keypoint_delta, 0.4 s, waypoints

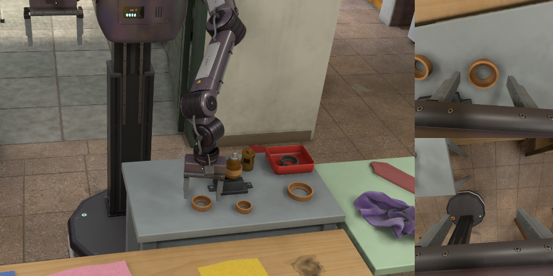R -331 655 1446, 0 100 0, -97 0 -26, 110. L 74 1054 1367, 0 100 0, -100 0 1, 79. Base. Camera 1094, 4 53 84, 100 -8 0

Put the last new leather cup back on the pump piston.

R500500500 L501526499515500499485500500 B500500500
